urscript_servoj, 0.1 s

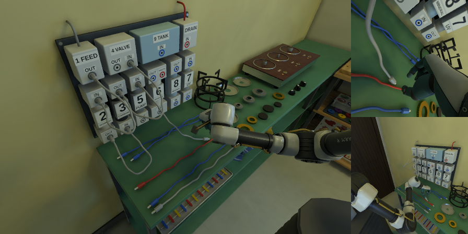R joints -2 34 107 -5 -94 52, 362 -493 871, -23 -17 -96, 60 -80 0, 12, tips 15 28 125, 15 65 126, 6 44 74, -10 40 66, -21 39 60. Torso joints 374. Base. Camera 388 119 1481, 15 -73 -67, -98 -21 1
servoj([-0.0315, 0.5970, 1.8681, -0.0923, -1.6435, 0.8992])
rq_move(224)
set_thumb([0.015, 0.028, 0.125])
set_index([0.015, 0.065, 0.126])
set_middle([0.006, 0.044, 0.074])
set_ring([-0.010, 0.040, 0.066])
set_little([-0.021, 0.039, 0.060])
set_torso([0.374])
set_base([0.000, 0.000, 0.0000])

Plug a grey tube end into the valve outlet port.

servoj([-0.0243, 0.5613, 1.8295, -0.1268, -1.6099, 0.8856])
rq_move(223)
set_thumb([0.015, 0.028, 0.124])
set_index([0.015, 0.066, 0.125])
set_middle([0.006, 0.044, 0.073])
set_ring([-0.010, 0.041, 0.065])
set_base([0.000, 0.000, -0.0002])
